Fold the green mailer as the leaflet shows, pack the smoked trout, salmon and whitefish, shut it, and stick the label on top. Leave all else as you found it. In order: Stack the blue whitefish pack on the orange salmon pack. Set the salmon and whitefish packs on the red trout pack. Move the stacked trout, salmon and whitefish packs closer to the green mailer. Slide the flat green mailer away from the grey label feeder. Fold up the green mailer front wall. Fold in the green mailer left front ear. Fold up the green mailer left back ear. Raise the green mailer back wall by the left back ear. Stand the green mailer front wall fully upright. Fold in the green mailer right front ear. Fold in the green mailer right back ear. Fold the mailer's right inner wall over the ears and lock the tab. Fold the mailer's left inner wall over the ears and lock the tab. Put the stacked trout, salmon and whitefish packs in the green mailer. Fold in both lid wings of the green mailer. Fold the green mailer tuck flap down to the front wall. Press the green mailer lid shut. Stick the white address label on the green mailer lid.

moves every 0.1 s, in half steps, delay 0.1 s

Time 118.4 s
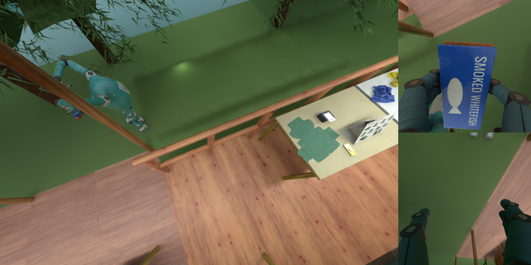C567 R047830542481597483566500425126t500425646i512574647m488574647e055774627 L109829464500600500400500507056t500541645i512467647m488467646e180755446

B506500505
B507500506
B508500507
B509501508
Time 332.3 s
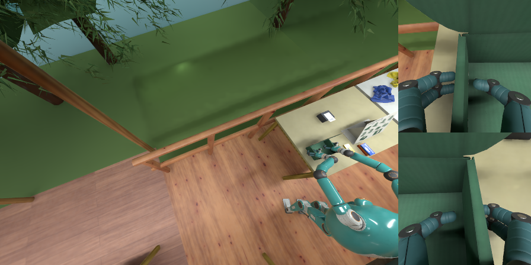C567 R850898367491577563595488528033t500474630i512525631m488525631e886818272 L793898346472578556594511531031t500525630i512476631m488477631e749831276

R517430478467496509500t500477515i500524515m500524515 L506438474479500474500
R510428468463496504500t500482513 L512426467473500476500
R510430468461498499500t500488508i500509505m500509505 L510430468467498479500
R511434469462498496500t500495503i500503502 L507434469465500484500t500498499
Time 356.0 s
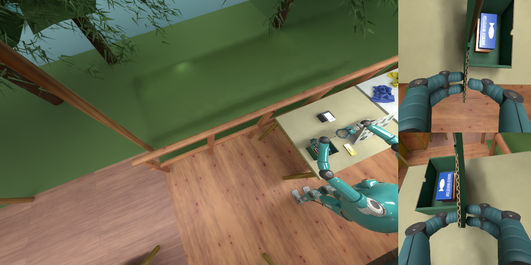C567 R855864381436573475467504594003t500487629i512507631m488508630e931817331 L783859355533594510533498406003t500513630i512492631m488492631e752816276

Rt500502500 Lt500495500m500501500
R500500500500502500500t500504497i500497498m500497498 L502500499500498500500t500498498i500503498m500503498
R501500493497516499500t500509494i500493495m500493495 L504500494499486498500t500493494i500507495m500507495
R502500484494530496500t500512491i500490493m500490493 L506500489499472498500t500489491i500511492m500511492
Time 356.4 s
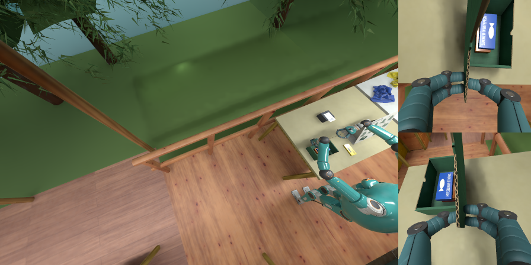C567 R855864381436573478472504596000t500489629i512505630m488506630e934817331 L783859354533594511537498407000t500510629i512494631m488494631e751816275

R503498477492536497500t500511492i500492494 L509498485499464498500m500510493
R503498475493536499500t500512493i500490495m500489494e559478485 L509498485498462496500t500488493i500510494m500511494
R499500477492536501500e553476482 L512498487498462496500
R496498476493536503500 L512498487498462496500
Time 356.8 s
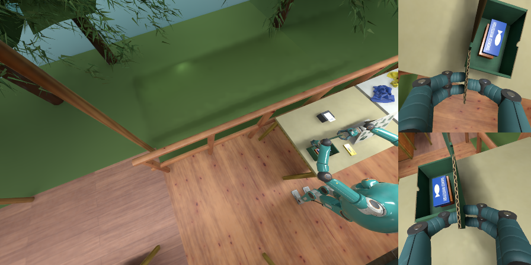C567 R856864377432573492498509600000t500490629i512504630m488506630e947813327 L784859351530594518561496421000t500509629i512495630m488494630e746816270

R493500473493536505500 L516498487500464494500
R490502471494536507500 L519500488501464491500
R487504469495536509500 L521500487502464488500
R485506469493536509500 L523502488501464487500
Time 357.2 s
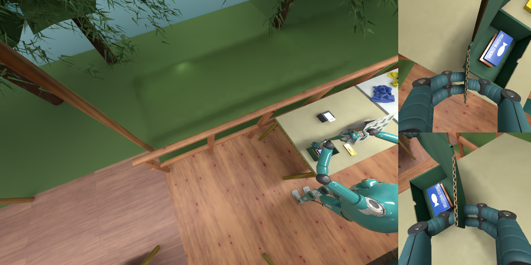C567 R856864373429570506522513597000t500490629i512505631m488506630e956808323 L786859349528592525578494437000t500509629i512494631m488494630e741817265

R483508470494534511500 L523504488499466487500
R482510473496532510500 L524504490499468487500
R483510479497526510500e488456498 L521504493499474487500
R483510485497518508500e481454501 L518504497500482489500
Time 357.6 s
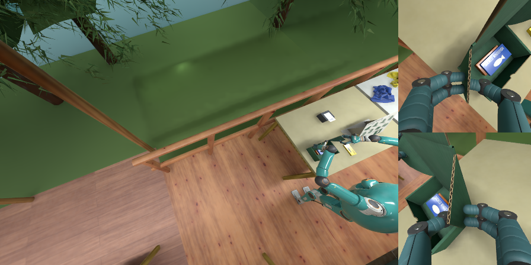C567 R854864367428564524546519587000t500489630i512506631m488506630e958800320 L790859346528590533591486461000t500510630i512494631m488494630e739818261

R487510488498514505500e480470504 L516504498501486491500
R487510490498514505500t500514490i500488493m500490495e489492505 L516504496500486494500t500488491i500513492
R483512485499514507500e504526505 L518504497499484492500
R481512484499518509500 L520504496499482487500
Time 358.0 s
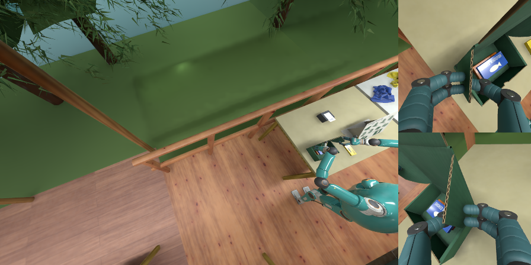C567 R852864366428562531554522581001t500488631i512506630m488506630e958798320 L791859344528589536594482471000t500510630i512494631m488494630e738818259

R481510486500522511500 L523504497498478486500e495502493
R480510489503528514500 L525504498499474483500
R478510489507530517500t500515489i500488495 L527504498498474479500
R482514488511522517500e504604494 L527506498499474477500
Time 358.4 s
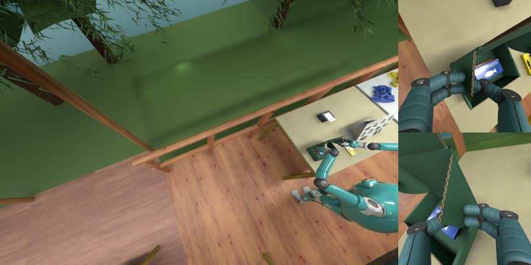C567 R849865362430553548568527568002t500487631i512507630m488506629e962815320 L795860343530586542595470492001t500511631i512493630m488494631e736819257

R484518487518512517500e508622482 L528506499502476478500t500486489i500512494
R483520481521502515500e509650464 L528506499503478481500
R491522484522496511500t500516487i500488495m500491497e508670440 L524504501504484483500
R495522489521494509500t500516488i500487494m500489495e499668423 L522502502505488485500t500485488i500512497
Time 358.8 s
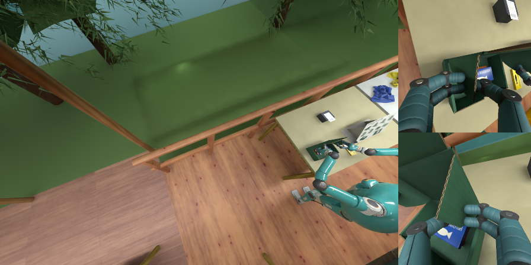C567 R848867360428540557569527568003t500486632i512508630m488506629e964843312 L798862342532581549591460507002t500512632i512492628m488494631e735822254

R500524494521494509500e487656410 L521502498505490487500
R501530493525492509500e477650393 L521520483517498493500
R504536490532492509500e473630388 L524538469530506499500
R505538491536492509500e479594401 L524550460535514501500t500484486i500511499m500510494
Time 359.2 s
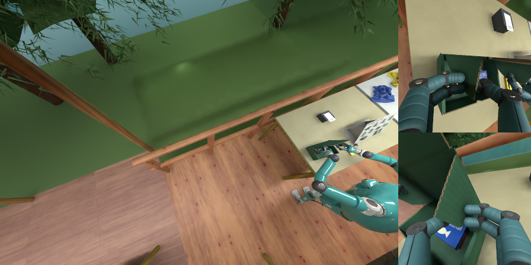C567 R849870358424525559564520574003t500486632i512507629m488506629e961873292 L801864340533574558588454509002t500513632i512492628m488495630e732826248

R504536494536490509500e489558425 L522552463532516504500
R501522497524494505500e493526462 L517538478519512503500
R496508500510498503500e495508489 L514520492506508500500t500483485i500509501m500509496
R494502500i500489496e496500502
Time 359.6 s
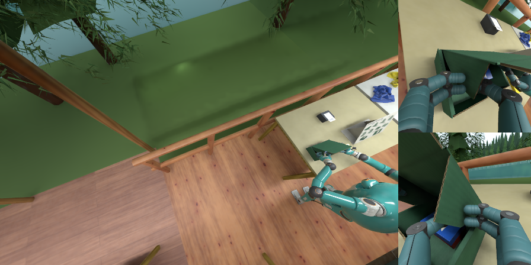C567 R850875356420510560561508579003t500486632i512507629m488506629e960881281 L803871334535563570589455495002t500513632i512493627m488495630e730832240

Re498498505
hold
Lt500482484i500508502
R494500500 Lt500486489i500506502m500507497
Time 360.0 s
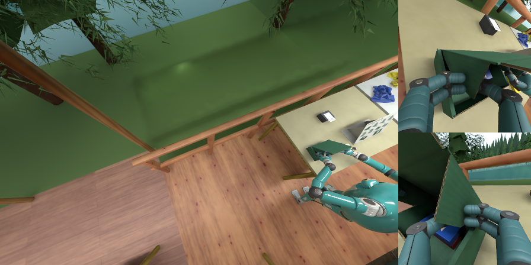C567 R850875356420509560561509579003t500486632i512507629m488506630e960881281 L803871334536562570589455495002t500513632i512493627m488495630e730832240

L510510498t500495496i500503501m500502499
Lt500501500i500500501m500499500
L509508496t500502499i500498500m500498500
Lt500503499i500497501m500496500
L506506498t500504499i500496501m500495500
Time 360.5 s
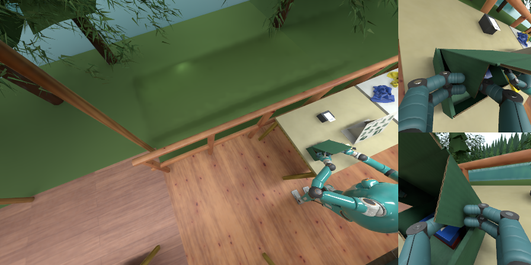C567 R850875356420509560560509579003t500486632i512507629m488506630e960881281 L804872333537562569589454494006t500516633i512491626m488494630e730832240

L505506491t500509499i500487503m500486501
L510504457497502503500t500517497i500478503m500482501
L507498422496502506500t500518502i500470510m500479505
L471492423494494500500t500512503i500477508m500482505
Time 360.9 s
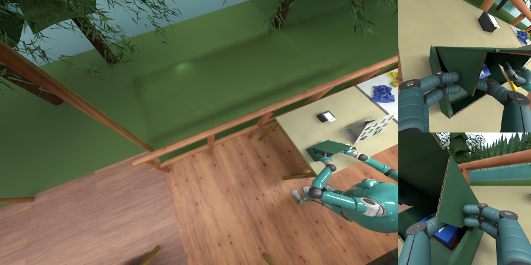C567 R850875356420509559560508580002t500486632i512506630m488506629e960880281 L806872327537564568589455494034t500528631i512475630m488480631e728831235

L427486444490486496500t500505503i500490505
L405482459484482493500i500502499m500494501e478406416
L406476467484478492500i500506498e493404430
L435462488484474492500
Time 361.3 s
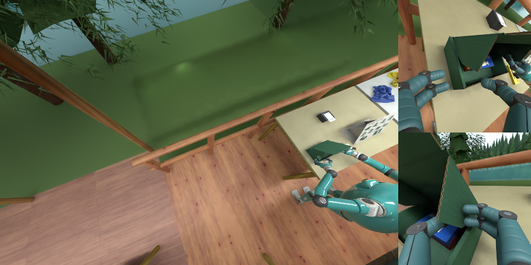C567 R850875356420509559560508580002t500487632i512505630m488506629e960880282 L788868314531569565587452510055t500536634i512462635m488465635e724814218

L469450508484470492500
L492446523482468492500
L499440529482466492500
L499438529482468492500
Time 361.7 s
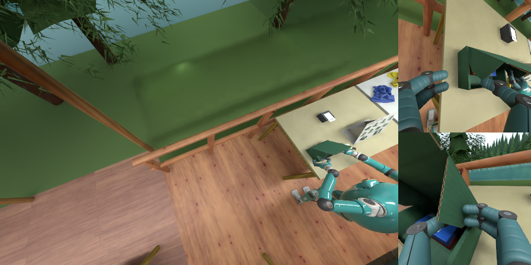C567 R850875356420509560560507580001t500487632i512505630m488506629e960880281 L784858317521575563580450532054t500536634i512465635m488465635e725811223

L501438528484468492500
L501440528484468492500
L501440530482466494500
L501440530482466494500
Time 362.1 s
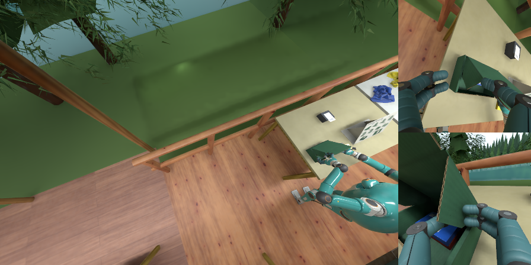C567 R850875356420509560560507579001t500487632i512505630m488506630e960880281 L784844323510583555564452560054t500536634i512465635m488465635e728810237

L503442529484468492500
L512450530484468492500
L526462531484468493500
L544480534484468493500
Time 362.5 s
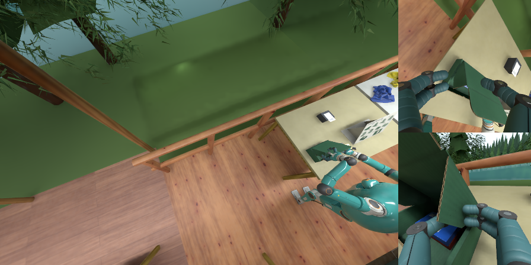C567 R850875356420509560560507579001t500487632i512505630m488506630e960880281 L785834328503588547548457577054t500536634i512465635m488465635e734806253

L560494536484466492500
L569504536484466493500
L571506536486466493500
L574508537486466493500
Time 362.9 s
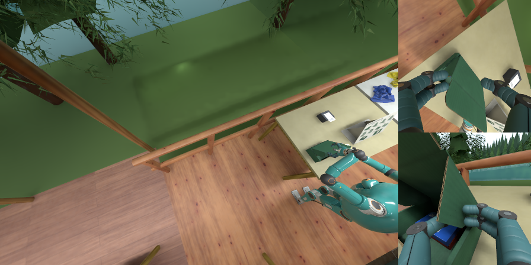C567 R850875356420509560560507579001t500487632i512505630m488506630e960880281 L800833336497594535521466592054t500536634i512465635m488465635e748804271

L574508537485466491500e575482567
L574508537485468491500e575468556
L572506538486468493500e576470549
L572504538486466493500
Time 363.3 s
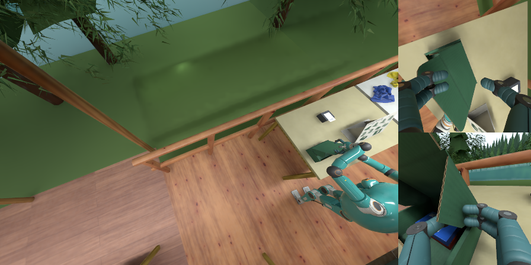C567 R850875356420509560560508579001t500487632i512505630m488506630e960881281 L814835343495597525499475597054t500536634i512465635m488465635e764799284

L574508537485466491500
L573508535485468491500
L566508534486470493500
L541504522491480495500
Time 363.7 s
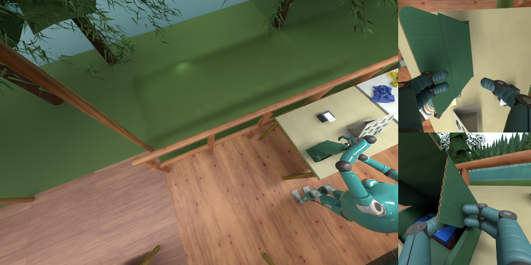C567 R850875356420509560560507579001t500487632i512505630m488506630e960881281 L830836350496599512474487596054t500536634i512465635m488465635e784798292

hold
hold
hold
hold
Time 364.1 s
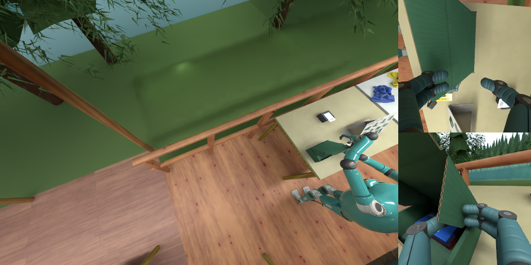C567 R850875356420509560560507579001t500487632i512505630m488506630e960881282 L833836352497599510468490594054t500536634i512465635m488465635e787797293

hold
Rm500488494 L502512480500496500500
L504526457500490500500e465498488
L507536449500490500500e462500487
